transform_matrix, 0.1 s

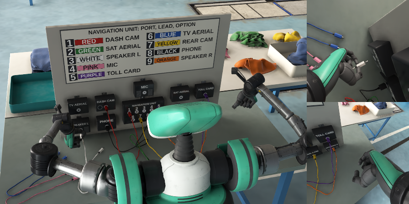R 457 -391 257, 12 40 -91, 62 -75 -25, 9, tips 18 30 106, 17 65 108, 7 43 74, -10 40 66, -22 39 59. L 620 295 62, 28 -79 -55, -3 -58 81, 2, tips 19 -35 106, 19 -57 108, 6 -45 62, -10 -43 55, -22 -42 50. Base. Camera -829 367 1272, 79 -23 -57, -25 -97 3
right matrix: 0.779 0.617 0.116 0.457 0.530 -0.746 0.403 -0.391 0.335 -0.252 -0.908 0.257; gripper: 0.009; thumb: 0.018 0.030 0.106; index: 0.017 0.065 0.108; middle: 0.007 0.043 0.074; ring: -0.010 0.040 0.066; little: -0.022 0.039 0.059
left matrix: 0.959 -0.030 0.282 0.620 0.213 -0.581 -0.785 0.295 0.187 0.813 -0.551 0.062; gripper: 0.002; thumb: 0.019 -0.035 0.106; index: 0.019 -0.057 0.108; middle: 0.006 -0.045 0.062; ring: -0.010 -0.043 0.055; little: -0.022 -0.042 0.050
base: 0.000 0.000 0.000

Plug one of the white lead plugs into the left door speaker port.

right matrix: 0.779 0.617 0.116 0.457 0.530 -0.746 0.403 -0.391 0.335 -0.253 -0.908 0.256; gripper: 0.010; middle: 0.007 0.044 0.073; ring: -0.010 0.040 0.065; little: -0.021 0.039 0.060
left matrix: 0.972 -0.058 0.229 0.632 0.156 -0.572 -0.806 0.295 0.177 0.819 -0.546 0.063; gripper: 0.000; thumb: 0.020 -0.043 0.102; index: 0.020 -0.049 0.103; middle: 0.006 -0.045 0.063; little: -0.022 -0.042 0.051
